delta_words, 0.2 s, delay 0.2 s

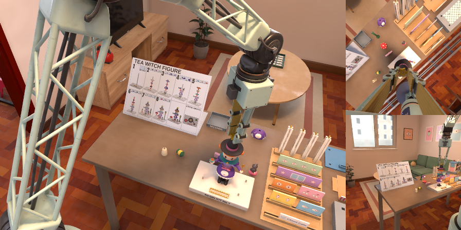R 236 653 650, 0 100 0, 27 0 -96, 29. Camera 956, 2 66 75, 100 -3 0

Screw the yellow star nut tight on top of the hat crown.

R left 1 away 1 cw 37 close 10
